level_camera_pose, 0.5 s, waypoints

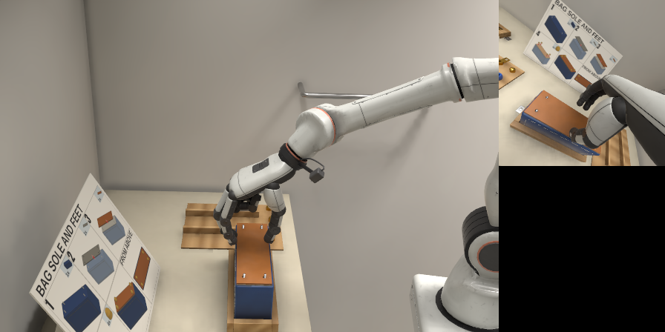R 29 703 1068, -1 100 0, -100 -1 0, 59, tips 21 26 177, 34 106 178, 9 106 178, -14 57 94, -31 56 82. Base. Camera 862, 2 45 89, 100 -4 0
R507676517499600500400499500059t500500500i500500500m500500500r500500500l500500500 B500500500

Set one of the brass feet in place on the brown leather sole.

R501671534499600500400499499059t500499500i500499501r500500501l501499503
